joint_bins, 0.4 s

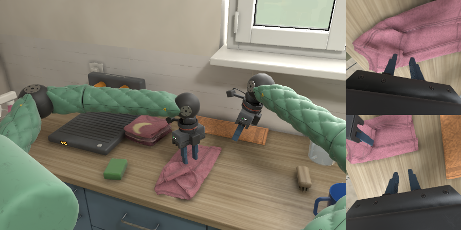R joints 108 40 -100 87 -64 80 -45, 872 -167 133, -1 31 -95, 100 0 0, 26. L joints 104 26 -97 99 -77 84 130, 760 -31 67, 0 -6 -100, 85 -53 3, 33. Torso joints 512. Camera -114 -372 744, 80 37 -47, 41 -91 -2

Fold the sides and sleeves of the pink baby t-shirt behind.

125 123 128 119 127 127 123 70 123 127 121 130 121 121 124 77 129
